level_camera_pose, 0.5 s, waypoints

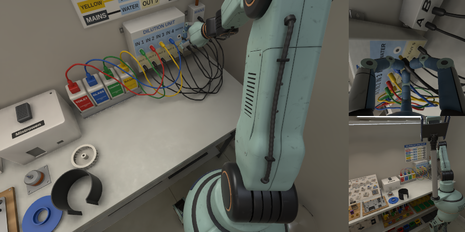R 48 471 704, -51 64 57, 20 73 -65, 13, tips 0 -14 132, 14 7 132, -14 6 132. Base. Head -32 58. Camera 695, 0 85 53, 100 0 0
R512618426449564557520573435013t500500500i500500500m500500500 B500500500 E500500

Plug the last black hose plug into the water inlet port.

R511619427450564558520574435000i487498492m513498491
